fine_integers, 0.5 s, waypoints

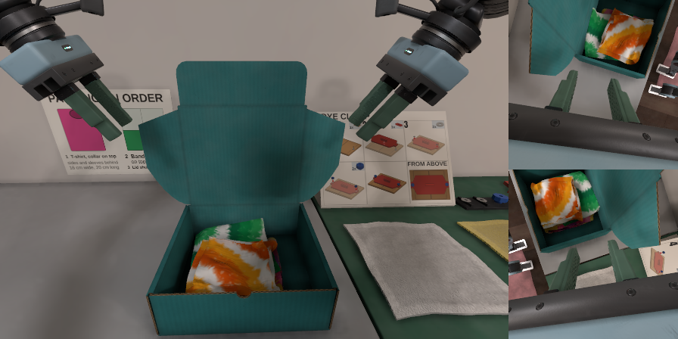R 611 -172 310, 24 48 -84, 97 -9 23, 41. L 605 216 312, 23 -43 -87, -97 -14 -19, 43. Base. Head 0 24. Camera 251 0 392, 91 0 -41, 0 -100 0
61127,-17217,31028,-20483,-19892,-7870,4070,60530,21591,31211,21309,-19415,7091,4303,0,0,0,2,4193

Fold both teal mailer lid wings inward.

64613,-21585,31825,-19858,-19433,-7897,7997,63186,26380,31695,20362,-18601,7513,8038,0,15,0,2,4195
